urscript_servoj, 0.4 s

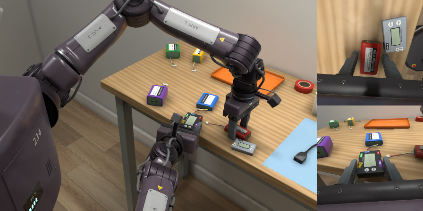R joints 67 -7 -98 81 3 -19 -110, 420 385 15, 31 93 -20, 95 -31 0, 53. L joints -50 144 30 79 -63 37 -94, 563 369 15, 0 0 -100, -62 -78 0, 51. Torso joints 579. Camera 424 -413 668, -10 80 -59, 99 11 -2
servoj([1.1642, -0.1289, -1.7031, 1.4103, 0.0577, -0.3383, -1.9134]) # right
rq_move(131) # right
servoj([-0.8651, 2.5071, 0.5176, 1.3760, -1.0969, 0.6465, -1.6393]) # left
rq_move(136) # left
set_torso([0.579])

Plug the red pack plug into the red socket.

servoj([1.1637, -0.1288, -1.7031, 1.4097, 0.0579, -0.3374, -1.9131]) # right
rq_move(168) # right
servoj([-0.8536, 2.5077, 0.5145, 1.3785, -1.1035, 0.6523, -1.6418]) # left
rq_move(125) # left
